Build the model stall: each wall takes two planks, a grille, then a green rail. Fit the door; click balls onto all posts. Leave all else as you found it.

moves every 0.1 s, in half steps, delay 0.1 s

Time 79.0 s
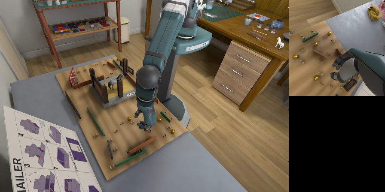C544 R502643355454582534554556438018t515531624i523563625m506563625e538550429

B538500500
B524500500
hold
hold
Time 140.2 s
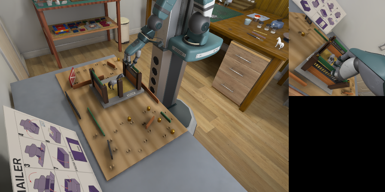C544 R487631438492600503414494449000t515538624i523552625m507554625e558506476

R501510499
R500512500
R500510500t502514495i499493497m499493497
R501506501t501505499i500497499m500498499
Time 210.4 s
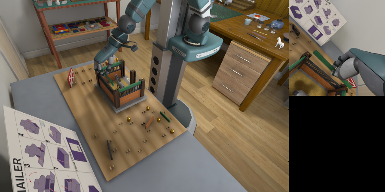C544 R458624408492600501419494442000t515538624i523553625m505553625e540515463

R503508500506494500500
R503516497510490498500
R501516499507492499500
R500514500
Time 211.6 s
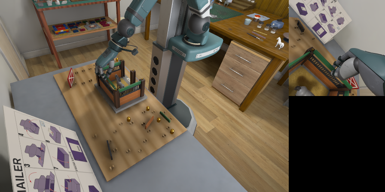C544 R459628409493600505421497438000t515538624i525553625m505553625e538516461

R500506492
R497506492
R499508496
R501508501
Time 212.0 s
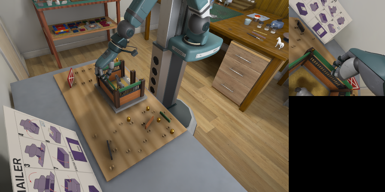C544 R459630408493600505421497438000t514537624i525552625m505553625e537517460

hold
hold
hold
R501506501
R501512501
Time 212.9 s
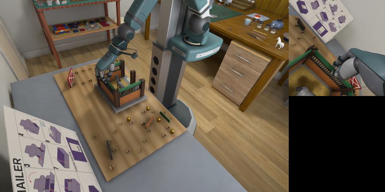C544 R459633408493600505421497438000t515538624i525553625m505553625e535518460

Rt500497500i501503500m499503500
Rt500495500i500505500m499505500
hold
Rt500499500i500504500m500504500
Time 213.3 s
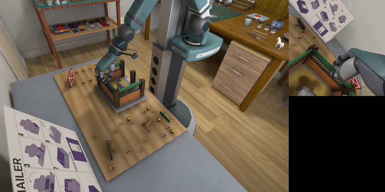C544 R459633408493600505421497438007t515535624i525556626m505556625e535518459

Ri500503500
Rt500501500i499502500m501502500
hold
Rt500499501m501501500
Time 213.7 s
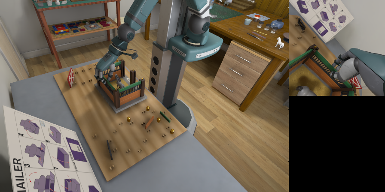C544 R459633408493600505421497438012t515533624i524561626m506560625e535518459

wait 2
R501476499
R503450497503498500500t500499500i500502500m500501500
R515432487508488500500
R531436474516474498500m500501500
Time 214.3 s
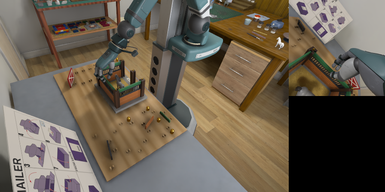C544 R459628408493600505422498438014t515532625i524561626m506561625e538516461

R548462460525460497500
R562494451531448497500
R567514446534442497500
R569520444532440495500
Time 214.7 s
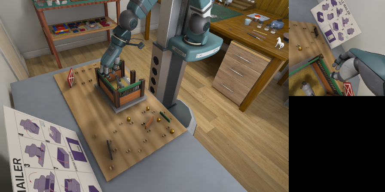C544 R470620400490597522445513417016t515531625i524563626m506562625e544514459

R570522446531440497500
R570522446530440495500
R572522447528438497500
R572522447527438495500
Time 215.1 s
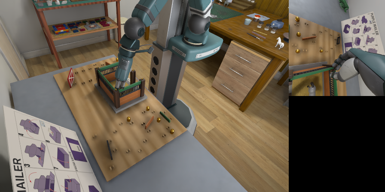C544 R481624391481592535480532407016t515531625i524563626m506562625e544516452

R572522450527438495500
R570522451525438494500
R570522451524438496500
R570522451523436494500
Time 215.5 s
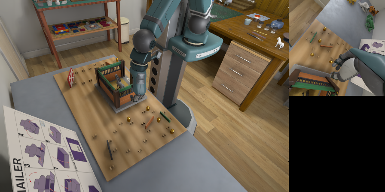C544 R497629380464584540528551419016t515531625i524563626m506562625e546522441

R569526453523436494500
R566534456521438493500
R555552464517450494500
R541568473513462496500
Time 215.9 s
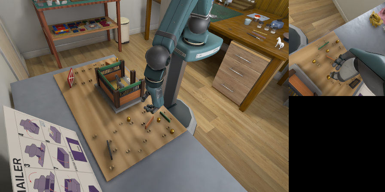C544 R510635370451580534562559448016t515531625i524563626m506562625e549529430

R522568486507478496500
R508556494
R500530500500500500500
R500510500
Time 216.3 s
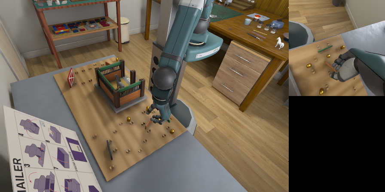C544 R514648367448580531569560460016t515531625i524563626m506562625e548536424

hold
hold
R499516501
R499530501499500501500
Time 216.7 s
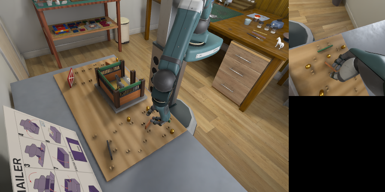C544 R514648367448580531569560460016t515531625i524563626m506562625e548536424

R500536500
R500534500
R500530500500498500500
R500524500
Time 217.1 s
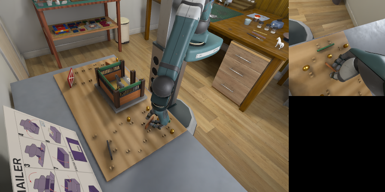C544 R514656367448580531569560459016t515531625i524563626m506562625e547539422

R500514500
hold
hold
Rt501507500i500494500m500495500
hold
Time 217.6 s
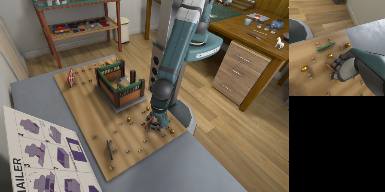C544 R514658367448580530569560460016t515531625i524563626m506562625e547541420

Rt500507500i500494500m500495500
Rt500507500i500493500m500495500
Ri500494500m500495500
Rt500505498i499497499m500499499
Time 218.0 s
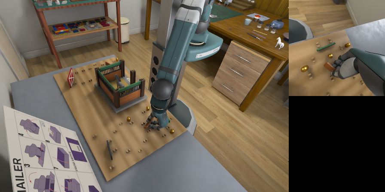C544 R514658367448580530569560460003t515538626i524556627m506556626e547541420

Rt501511495i498496497m500497497
Rt502517493i498495497m500495496
Rt502517494i498493497m499493497
Rt502515495m499493497
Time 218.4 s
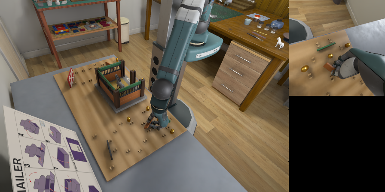C544 R514658367448580530569560460001t515540624i524556626m507556625e547541420

hold
hold
R500474500t503519492i498489496m500490495
R500446503499504501500t503520492
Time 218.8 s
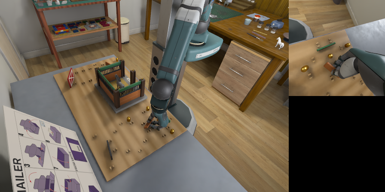C544 R514658367448580530569560460001t515540624i523556626m506556625e547541420

R496424513496512501500t503521491
R492418523492524503500
R485422538486542506500
R479434553480556506500
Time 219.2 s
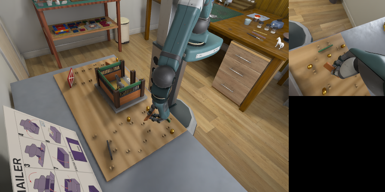C544 R513645369449580532564560452000t515541624i524555626m507556625e549532427

R477448561476564504500
R477456561476566504500
R474460561476566502500
R474460561475564500500
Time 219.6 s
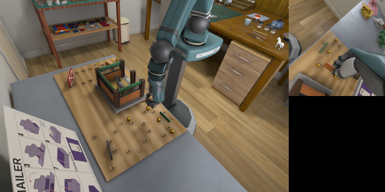C544 R509633381462584538534551421000t515541624i524556626m507556625e551519443

R474460564473564502500
R474460564472564500500
R474462564470564499500
R474462564470564499500
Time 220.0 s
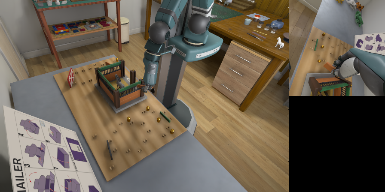C544 R504624395481592533487531406000t515541624i524556626m507556625e557509461

R474462564469562497500
R474462564469562497500
R474464567466560498500
R477468567466560498500
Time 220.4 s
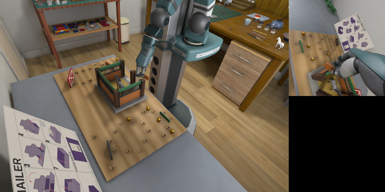C544 R501617406493598519450513414000t515541624i524556626m507556625e563505472

R478490562467554499500
R479518555472546497500
R485542536482530499500
R492548517
